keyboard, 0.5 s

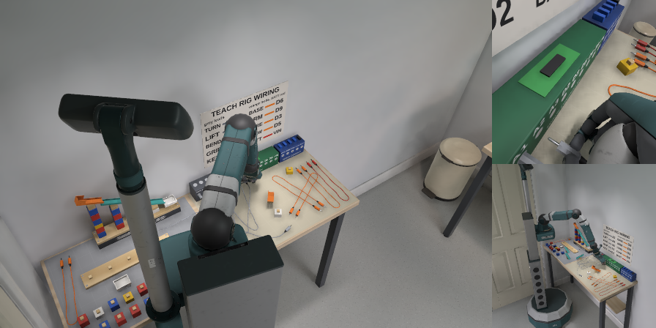R 16 1416 1268, -47 88 9, 77 35 54, 0, tips 18 35 106, 19 56 107, 7 45 62. Base. Camera 1449, 1 71 70, 100 -1 0

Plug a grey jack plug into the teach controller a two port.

> a9 w13 q2 x1 B 0 0 -0.1
